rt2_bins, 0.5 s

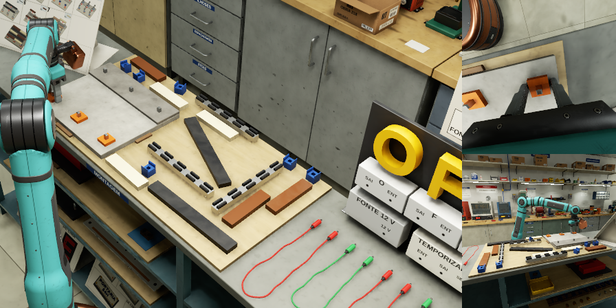R 413 609 903, 0 0 -100, -7 100 0, 46. Camera -250 -962 2119, 51 55 -66, 77 -64 5

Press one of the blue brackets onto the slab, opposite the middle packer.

0 174 131 153 128 128 120 148
